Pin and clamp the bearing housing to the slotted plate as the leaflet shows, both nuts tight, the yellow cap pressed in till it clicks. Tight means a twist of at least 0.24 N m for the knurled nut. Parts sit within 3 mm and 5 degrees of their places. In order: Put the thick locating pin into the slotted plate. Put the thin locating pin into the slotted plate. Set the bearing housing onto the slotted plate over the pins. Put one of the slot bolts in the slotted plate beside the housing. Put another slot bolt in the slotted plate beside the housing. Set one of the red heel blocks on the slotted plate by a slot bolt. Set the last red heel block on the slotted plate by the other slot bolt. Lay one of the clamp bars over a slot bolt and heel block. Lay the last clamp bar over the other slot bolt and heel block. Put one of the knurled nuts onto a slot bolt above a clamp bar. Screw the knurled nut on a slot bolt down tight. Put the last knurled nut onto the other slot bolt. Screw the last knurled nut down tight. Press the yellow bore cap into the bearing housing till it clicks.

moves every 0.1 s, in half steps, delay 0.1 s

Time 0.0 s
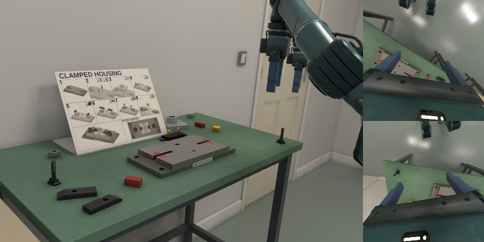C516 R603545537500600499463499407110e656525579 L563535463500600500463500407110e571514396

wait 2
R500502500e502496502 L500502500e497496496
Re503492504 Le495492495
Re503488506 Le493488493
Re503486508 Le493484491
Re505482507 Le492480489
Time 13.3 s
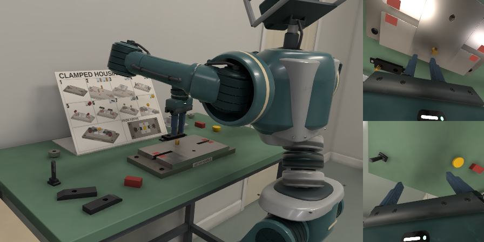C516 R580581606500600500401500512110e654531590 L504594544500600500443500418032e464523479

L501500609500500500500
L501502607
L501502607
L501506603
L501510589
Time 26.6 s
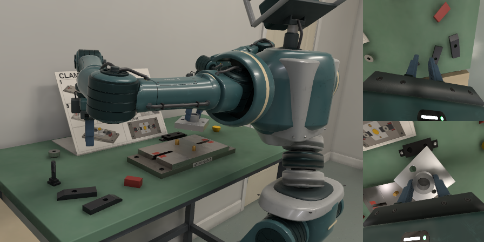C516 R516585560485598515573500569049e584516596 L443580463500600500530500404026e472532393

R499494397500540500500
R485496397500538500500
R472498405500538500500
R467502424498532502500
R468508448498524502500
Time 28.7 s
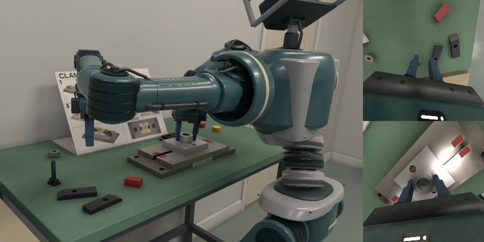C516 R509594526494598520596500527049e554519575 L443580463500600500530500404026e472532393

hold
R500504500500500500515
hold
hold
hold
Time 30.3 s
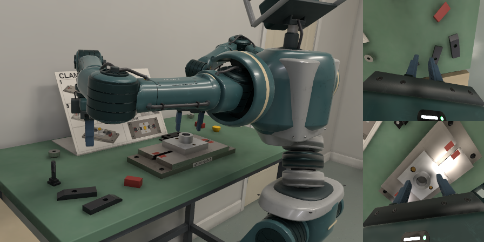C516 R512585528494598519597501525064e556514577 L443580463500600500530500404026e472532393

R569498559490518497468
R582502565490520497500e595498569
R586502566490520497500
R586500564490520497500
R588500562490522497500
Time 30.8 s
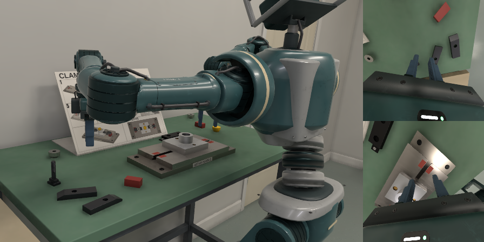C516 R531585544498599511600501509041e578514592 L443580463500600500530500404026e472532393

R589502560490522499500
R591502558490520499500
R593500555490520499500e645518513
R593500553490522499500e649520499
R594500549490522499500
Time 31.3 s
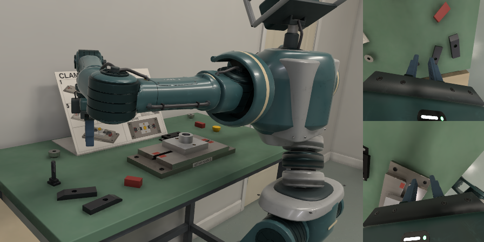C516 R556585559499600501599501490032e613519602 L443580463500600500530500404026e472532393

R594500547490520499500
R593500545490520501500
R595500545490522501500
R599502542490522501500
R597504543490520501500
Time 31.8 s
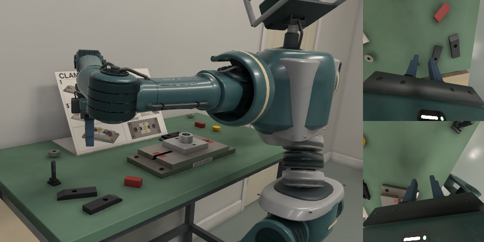C516 R581585571496600492596501470032e654530591 L443580463500600500530500404026e472532393

R597506541490520503500e598552395
R596510539490520503500e583552391
R590512534490518503500e559546403
R581512531492516501500
R560510524494512501500
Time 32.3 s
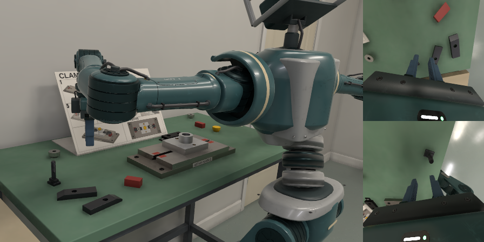C516 R606587581490598483589501454032e679543563 L443580463500600500530500404026e472532393

R538506515498508500500
R517504508
R505500503500502498500
hold
R500500500
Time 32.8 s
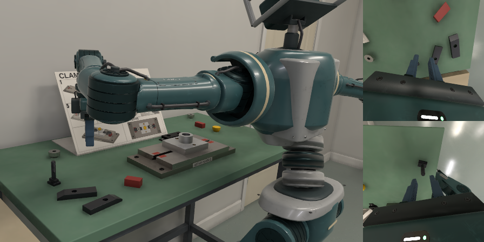C516 R613588583489598482586500449032e683546554 L443580463500600500530500404026e472532393

R500502500
R500516500
R500530500
R502536500500500502500
R500536500e503504492
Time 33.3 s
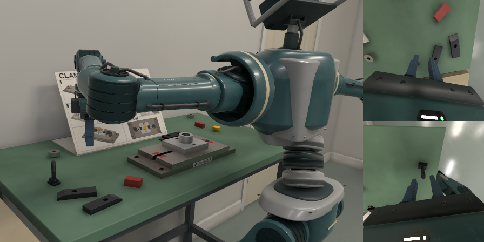C516 R613593583490598482586500449032e683545554 L443580463500600500530500404026e472532393

R500530500e499506496
R500522502
hold
R500504500
hold
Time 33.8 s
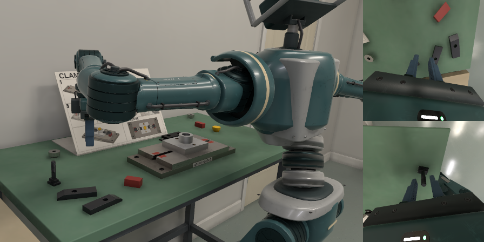C516 R613599583489598482586501449032e683546553 L443580463500600500530500404026e472532393

R500500498500500500468
hold
hold
hold
hold
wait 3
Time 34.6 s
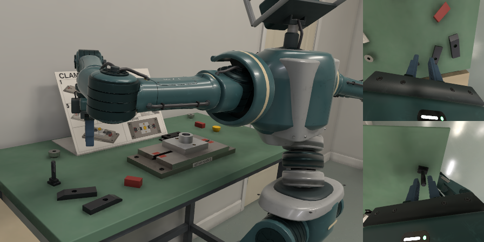C516 R613599583489598482586501449017e683546553 L443580463500600500530500404026e472532393

hold
hold
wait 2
R498488500
R496474499500496500500
R481460493500486500500
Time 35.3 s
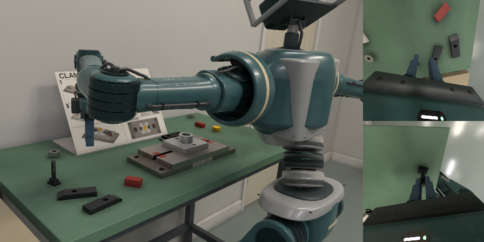C516 R613597583489598482586501450011e683546553 L443580463500600500530500404026e472532393

R461452483500472500500
R438462475500454498500
R419480467500440498500
R407494461500432500500
R401498460500428500500
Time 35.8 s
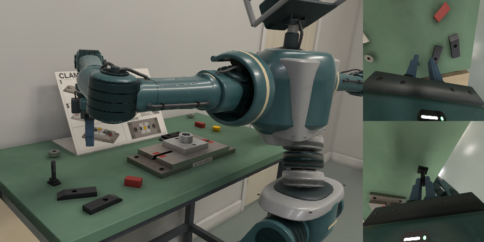C516 R598589577497598480599500485011e675540569 L443580463500600500530500404026e472532393

R401500460500428500500
R400500462500428502500e360448595
R398498464498428502500e352448578
R400498464500428500500e343452559
R400500464500428500500e340466539
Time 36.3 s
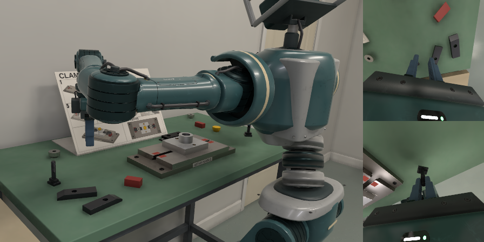C516 R572588567511598482587500549011e642526596 L443580463500600500530500404026e472532393

R398500464500430502500e345474520
R400498464498430502500e355482505
R404500467500434502500e365488491
R422506475500446502500
R443514482500462502500
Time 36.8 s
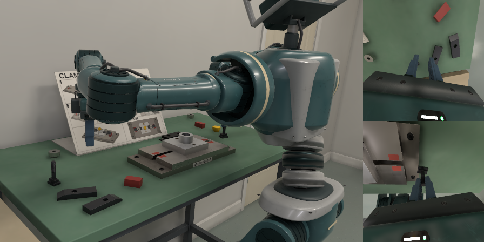C516 R546589558519598492542499591011e602520601 L443580463500600500530500404026e472532393

R469518492498480502500
R488518498498492500500
R496510501500498500500
R500504500
hold
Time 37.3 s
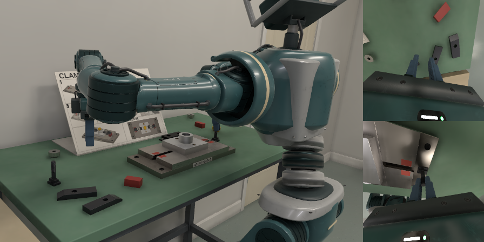C516 R540592556520598494529500596011e591522599 L443580463500600500530500404026e472532393

hold
R500502500
R498506500
R495508497
R495506495
R493502493
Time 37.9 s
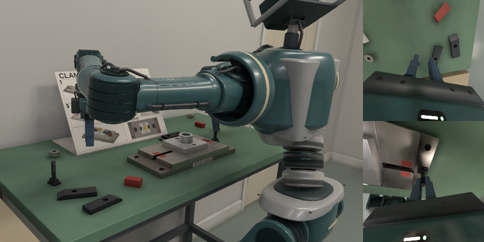C516 R540594556520598494529500596011e591522599 L443580463500600500530500404026e472532393

R491500491
R488500488
R486500486
R484498484
R479498481
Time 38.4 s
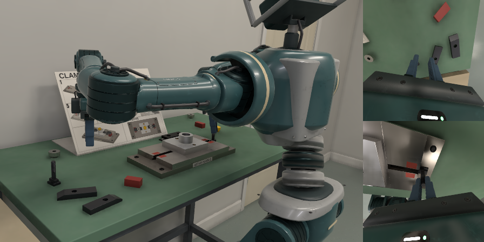C516 R537594553520598494530500596011e587523598 L443580463500600500530500404026e472532393

R474500475500500502500
R469500470
R467498466
R467498466
R469500470
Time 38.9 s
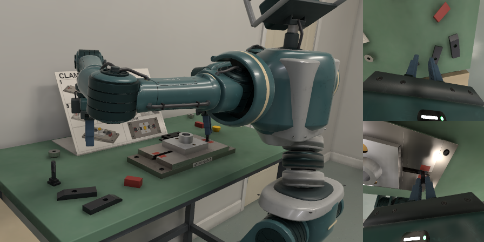C516 R531594546520598494530500596011e578523595 L443580463500600500530500404026e472532393

R474498475
R481498482
R486500488
hold
hold
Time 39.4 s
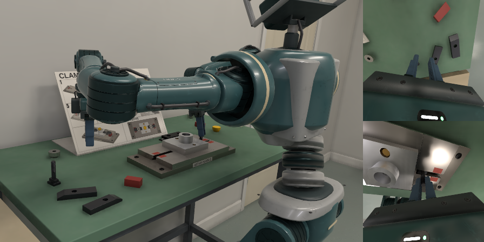C516 R525594540519598494530500596011e571524591 L443580463500600500530500404026e472532393

hold
R500500500500500500515
hold
hold
hold
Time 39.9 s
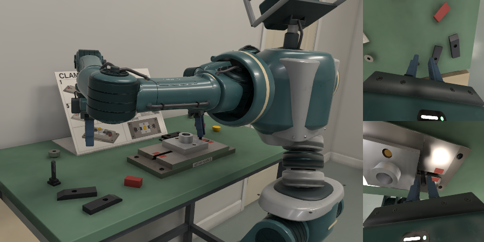C516 R524594540519598493530500595024e570524590 L443580463500600500530500404026e472532393

hold
hold
R500488500 L488504498500498500506
R500476502 L473510496
R503456504 L449518493500494500500
R507444505e514464502 L430524492500492500500
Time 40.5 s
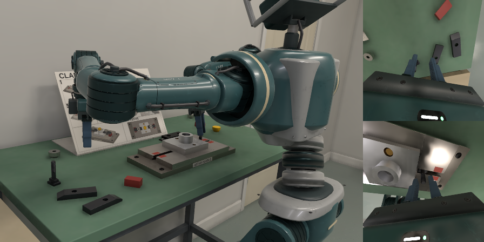C516 R524592540519598494530500596026e571523591 L441581463500600500531500405032e472532394

R517446518500500502500 L418528490500492500500
R529462536501500504500 L422528489500492502500
R546480556501500504500 L440520490500494502500
R559494570503500506500 L463512495500496502500e492492515
R568500579503500506500 L482506499
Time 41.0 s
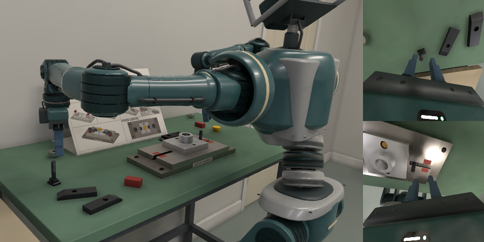C516 R530581547517598494530501596026e581516595 L422588460500600500537500407032e468531400

R570502581503500506500
R570502581503500506500
R568500581503500506500
R568500583503500508500
R568500581503500508500 L500500500
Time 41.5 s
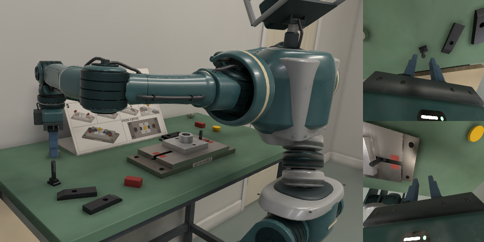C516 R549581568511599496530500595026e611519602 L420588460500600500538500407032e467530401

R568500581501500506500
R568500581501500506500
R568500581503500506500
R568500581503500506500
R561500576503500506500
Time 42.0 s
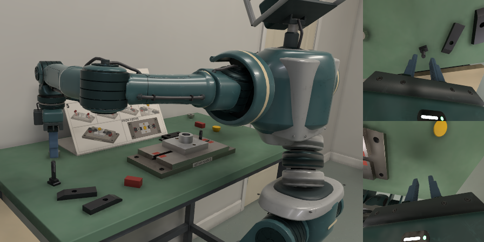C516 R567581590504600498530501595026e640526597 L420588460500600500538500407032e467530401

R554502565503500506500
R539500549503500504500
R525500531502500502500
R512500514
hold
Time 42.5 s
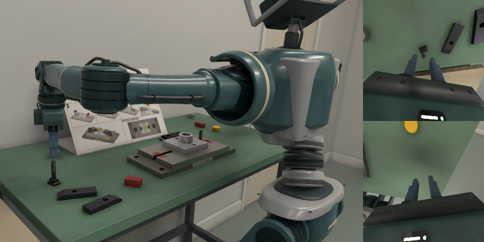C516 R580581605500600500530500596026e654530590 L420588460500600500538500407032e467530401

R500500500500500500500
hold
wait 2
L498516498
L495532497500500498500
L495540497
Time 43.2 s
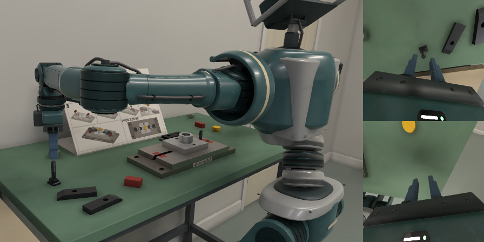C516 R581581605500600500530500596026e654530590 L420591460500600500538500407032e467530401

L498538500
L500530500
L500522500
L500512500
hold
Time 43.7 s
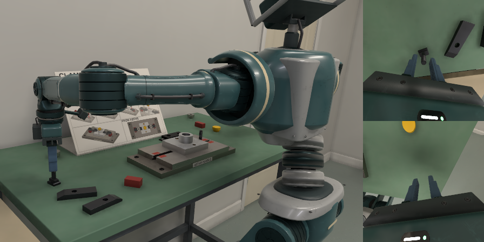C516 R581581605500600500530500596026e654530590 L419599460500600500538500407032e466531402

hold
L500498500500500500468
hold
L500500500
hold
hold
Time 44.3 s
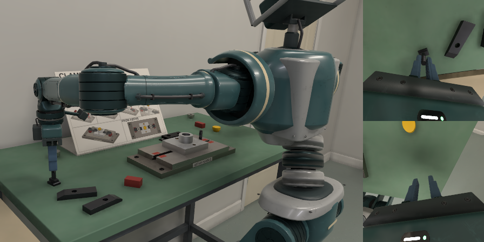C516 R581581605500600500530500596026e654530590 L419599460500600500538500407012e466531402

hold
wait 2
L500488500
L505474503500496500500
L520456513500486500500
L540450525500474500500
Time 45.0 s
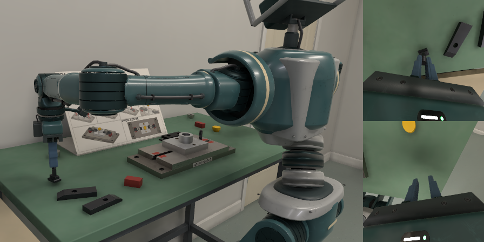C516 R580581605500600500530500596026e654530590 L420595460500600500540500408011e466531401

L564460539500458500500
L584478551500444500500
L595492557500438500500
L599498558500436500500e494490513
L599500558500434500500e487486522
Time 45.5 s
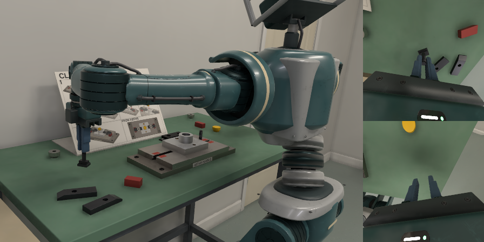C516 R581581605500600500530500596026e654530590 L440588472500600500575500434011e467530400

L597500559502434498500e482486533
L600500560502432498500
L599500558500434500500
L597500557500436500500
L593500555502438500500
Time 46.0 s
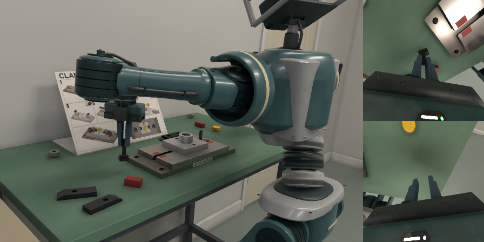C516 R581581605500600500530500596026e654531590 L466588487499600500599500488011e462527410

L573506546502450500500e479484564
L553514533500462498500e485484553
Re502496498 L529518516500478498500e492498531
L513518506e495508511
Le498506500
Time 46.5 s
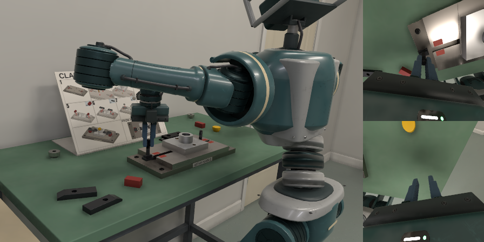C516 R581581606500600500530500596026e654530590 L481591495500600500598500522011e457524424

L500504500
hold
hold
L500504502500498502500
L500508502
L505510503
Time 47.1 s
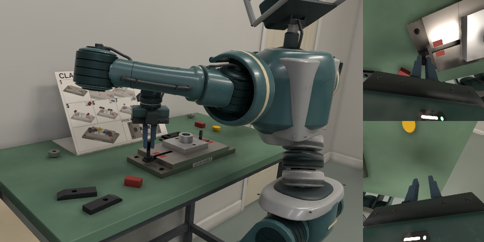C516 R581581605500600500530500596026e654530590 L481593495500600500597500522011e457524425

L507506505
L507502509
L507500509
L510500511
L512500512
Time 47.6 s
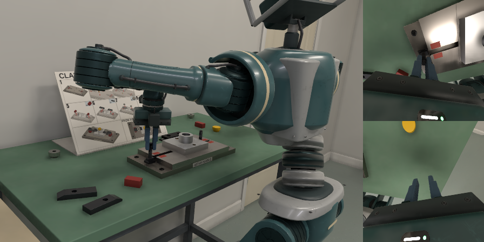C516 R581581605500600500530500596026e654530590 L483594497499600500597501523011e456525428

L517500518
L520500523502500500500
L524498529e498488543
L529498532
L531498534
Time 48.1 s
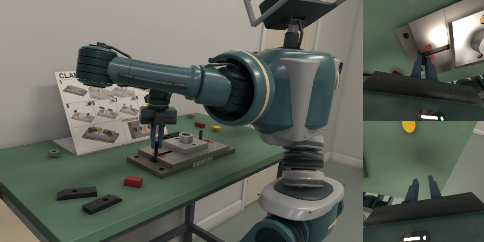C516 R581581605500600500530500596026e654530590 L488594502500600500597500522011e455523435

L529500534
L527500533
L522500527
L517498522
L510498515
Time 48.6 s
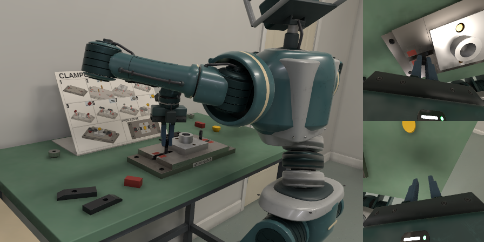C516 R581581605500600500530500596026e654530590 L496594510500600500597500522011e455522448

L505500509
L501500504
hold
hold
L498500502502500502515
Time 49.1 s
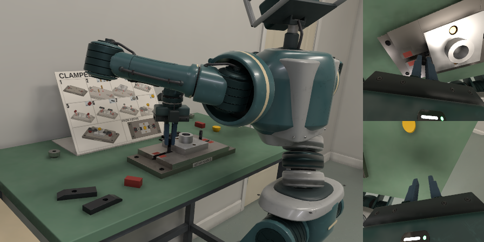C516 R581581605500600500530500596026e654530590 L497594512500600500597500523011e456522451

hold
L500500500500500500500
hold
hold
hold
L500490500
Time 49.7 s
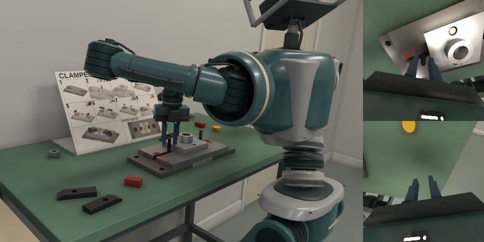C516 R581581605500600500530500596026e654530590 L497594512499600501597500523026e456522451

L500478500500500500540
L500468500
L500468498
L497480494500502500500
L492494487500504500500
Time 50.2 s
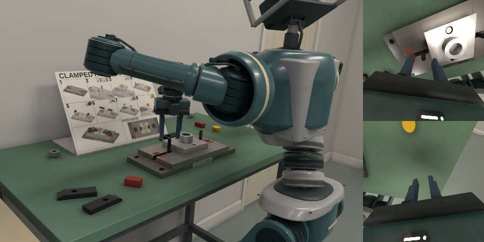C516 R581581605500600500530500596026e654530590 L497588512499600501597500523048e456520449

L483506468500508500500
L474512447500514500500
L465520426500518500500e503514407
L459524413498522500500
L459524409498524500500
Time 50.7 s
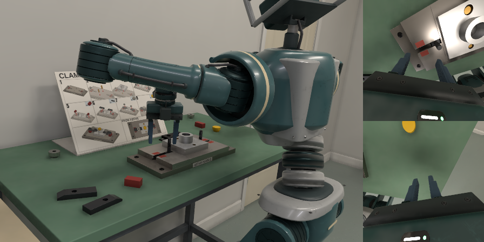C516 R581581605500600500530500596026e654530590 L490591499499600501599501511066e456522435

L458526407498524498500
L456528407500524498500
L457526409500524500500
L459522413498522500500
L465518424498520500500
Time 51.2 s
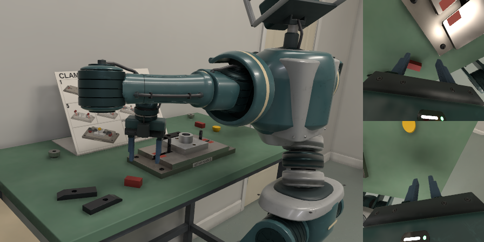C516 R581581605500600500530500596026e654530590 L479597475500600501599500490066e465530403

L474512445498516500500
L485508466498510500500
L492504485
hold
hold
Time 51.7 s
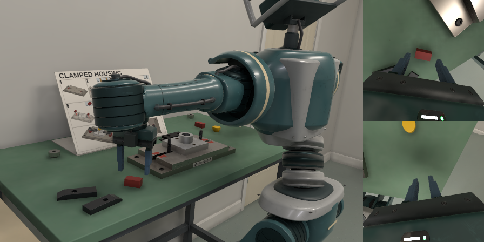C516 R581581605500600500530500596026e654530590 L474600465500600500598500480066e476535390

hold
L500514500
L500528498500502502500
L500536498
L500534500
L500528500
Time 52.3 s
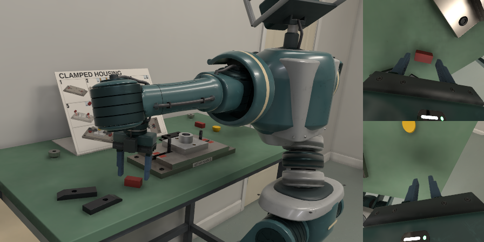C516 R581581605500600500530500596026e654530590 L474605464499600500598501479066e475535390

L500520500
L500510500
hold
hold
L500500500500500500468
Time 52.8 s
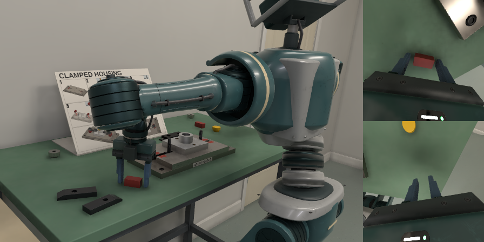C516 R581581605500600500530500596026e654530590 L474609464499600500598501479066e474535391

hold
hold
hold
hold
hold
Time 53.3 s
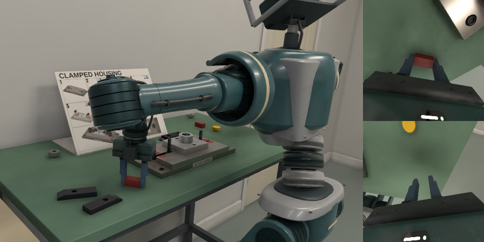C516 R581581605500600500530500596026e654530590 L474609464499600500598500479046e474535391

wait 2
L500488502
L503474506500502500500
L507452521500508500500
L516436540500516500500
Re500500498 L525440563500526500500e453472563
L532454582500534500500e439460594
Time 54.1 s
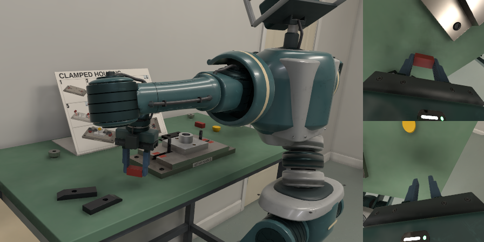C516 R581581605500600500530500596026e654530590 L475600469499600500596501473046e472534394

L533474592500536498500
L536490594500538498500
L536498594500538500500
L533500590502536500500
L529506575502530500500
